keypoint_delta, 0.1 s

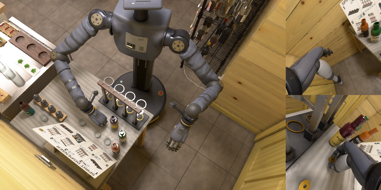R -198 1447 476, 0 100 0, 85 0 -53, 11, tips 15 28 125, 15 65 126, 6 43 74, -10 40 66, -22 39 60. L 218 1221 314, 0 100 0, 53 0 85, 96, tips 15 12 123, 21 -106 124, 4 -106 125, -13 -107 122, -28 -104 102. Base. Camera 1463, 4 91 42, 100 -4 0

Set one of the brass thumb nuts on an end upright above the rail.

R500500500509500494490500506t502519494i503481493m500500497r500500498l501500497 L500500500 B500500500
